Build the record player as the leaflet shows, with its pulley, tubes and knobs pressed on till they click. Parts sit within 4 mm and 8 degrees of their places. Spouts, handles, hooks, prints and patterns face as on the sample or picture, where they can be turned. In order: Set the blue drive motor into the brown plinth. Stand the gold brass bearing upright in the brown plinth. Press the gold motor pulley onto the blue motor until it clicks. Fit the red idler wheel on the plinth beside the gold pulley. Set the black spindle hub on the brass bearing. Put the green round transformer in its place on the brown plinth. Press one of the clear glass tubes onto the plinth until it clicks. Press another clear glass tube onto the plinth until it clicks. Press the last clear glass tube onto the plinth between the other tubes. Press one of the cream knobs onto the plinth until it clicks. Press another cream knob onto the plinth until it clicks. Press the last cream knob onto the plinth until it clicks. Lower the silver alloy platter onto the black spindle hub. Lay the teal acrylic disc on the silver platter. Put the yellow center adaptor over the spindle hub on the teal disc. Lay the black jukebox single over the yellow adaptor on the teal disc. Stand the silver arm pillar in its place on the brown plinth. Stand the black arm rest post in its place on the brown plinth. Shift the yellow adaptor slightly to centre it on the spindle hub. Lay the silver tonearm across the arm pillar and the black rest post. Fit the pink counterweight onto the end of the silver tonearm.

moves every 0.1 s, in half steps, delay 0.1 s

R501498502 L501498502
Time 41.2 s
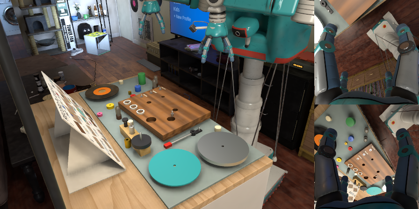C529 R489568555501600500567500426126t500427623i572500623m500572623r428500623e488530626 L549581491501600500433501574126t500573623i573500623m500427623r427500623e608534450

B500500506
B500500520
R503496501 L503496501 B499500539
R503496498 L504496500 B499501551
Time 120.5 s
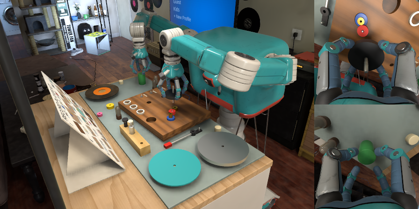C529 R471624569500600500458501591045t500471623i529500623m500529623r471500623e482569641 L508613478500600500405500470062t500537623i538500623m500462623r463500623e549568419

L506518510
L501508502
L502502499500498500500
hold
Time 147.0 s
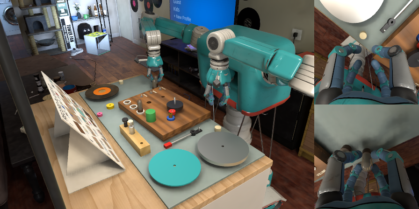C529 R489632558500600500569500572028t500479623i520500623m500520623r480500623e484572630 L544610453500600500412500453032t500523623i522500623m500478623r477500623e590566398

R502504499
R502500499
hold
R501498502t500504500i496500500m500497500r503500500
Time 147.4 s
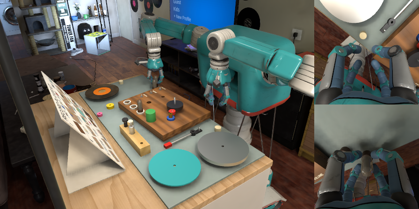C529 R489634557500600500569500572028t500479623i520500623m500520623r480500623e483573630 L544610453500600500412500453032t500523623i522500623m500478623r477500623e590566398

Ri495500500m500496500r504500500
Rt500504500i495500500m500496500r504500500
Rt500504500i495500500m500496500r504500500
Rt500504500i495500500m500495500r505500500
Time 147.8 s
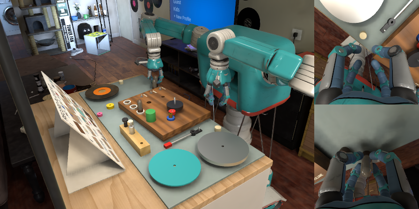C529 R489635558500600500569500572021t500483623i516500623m500517623r483500623e483573630 L544610453500600500412500453032t500523623i522500623m500478623r477500623e590566398

Rt500501500i499500499m500499500r501500500
Rt500505497i490500495m500491495r509500495
Rt500511493i482500489m500483490r517500490
Rt500515491i477500485m500478486r522500486
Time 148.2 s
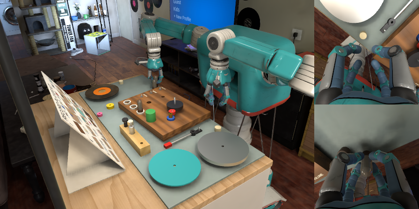C529 R489634558500600500569500572018t500485623i515500623m500516623r484500623e483573630 L544610453500600500412500453032t500523623i522500623m500478623r477500623e590566398

Ri478500486m500479487r521500487
Ri479500487m500480488
hold
hold
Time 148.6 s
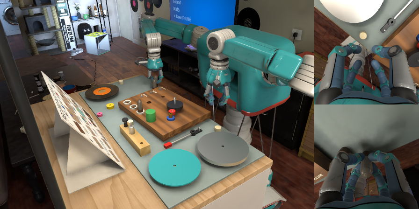C529 R489635558500600500569500572015t500486622i514500622m500515622r485500622e483573630 L544610453500600500412500453032t500523623i522500623m500478623r477500623e590566398

R503484501
R502468499
R499444498
R497422495
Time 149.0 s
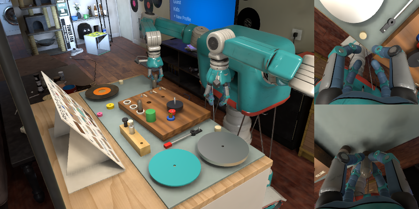C529 R490630557500600500569500572015t500486622i514500622m500515622r485500622e484570630 L544610453500600500412500453032t500523623i522500623m500478623r477500623e590566398

R489414476
R478422457e492466454
R466446436
R457470421
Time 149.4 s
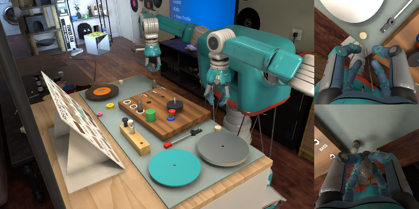C529 R485613550500600500569500572015t500486622i514500622m500515622r485500622e483564621 L544610453500600500412500453032t500523623i522500623m500478623r477500623e590566398

R453490414
R453500414
R452502415
R452502415
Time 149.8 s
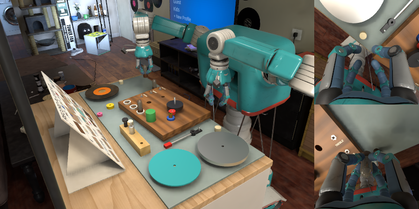C529 R476612534500600500569499572015t500486622i514500622m500515622r485500622e479565607 L544610453500600500412500453032t500523623i522500623m500478623r477500623e590566398

R453502414
R453504414
R454508415
R457514421
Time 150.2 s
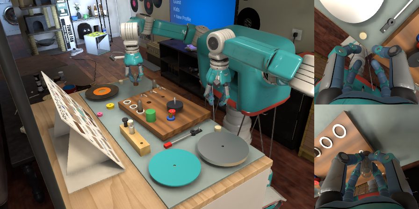C529 R464614513500600501569500572015t500486622i514500622m500515622r485500622e479568581 L544610453500600500412500453032t500523623i522500623m500478623r477500623e590566398

R465524437
R475532456
R486530480
R497522495499500498500
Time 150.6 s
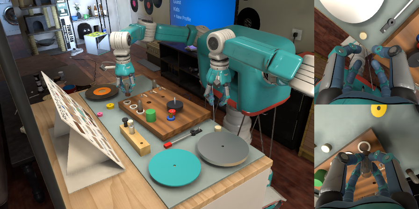C529 R458619501500600501569500572015t500486622i514500622m500515622r485500622e482572569 L544610453500600500412500453032t500523623i522500623m500478623r477500623e590566398

hold
R502500499498500501500
hold
hold
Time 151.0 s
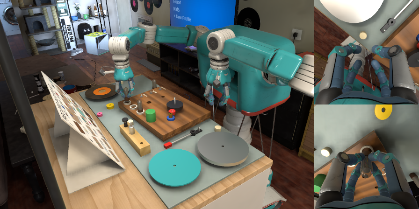C529 R457622500500600500569500572015t500486622i514500622m500515622r485500622e481573569 L544610453500600500412500453032t500523623i522500623m500478623r477500623e590566398

hold
R499500503
R500504504
R500506504
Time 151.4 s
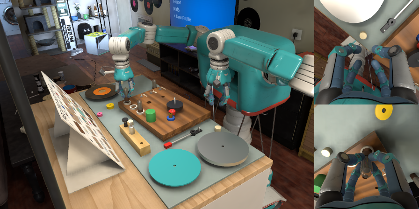C529 R457623500500600500569500572015t500486622i514500622m500515622r485500622e481574569 L544610453500600500412500453032t500523623i522500623m500478623r477500623e590566398

R501506502
R500506500
R500506500
R501506502
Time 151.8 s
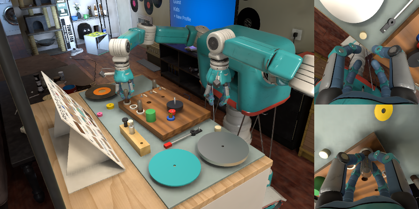C529 R457625500500600500569500572015t500486622i514500622m500515622r485500622e481575569 L544610453500600500412500453032t500523623i522500623m500478623r477500623e590566398

R503506501
hold
hold
Rt500516490i475500484m500476484r525500484
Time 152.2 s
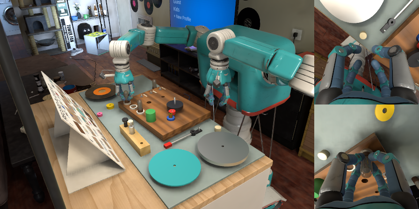C529 R457626500500600500569500572015t500486622i514500622m500515622r485500622e481575569 L544610453500600500412500453032t500523623i522500623m500478623r477500623e590566398

R501502502t500524483i465500472m500466473r534500472
R501508502t500525482i464500470m500465471r535500470
R501512502r535500470
R500516500r535500471
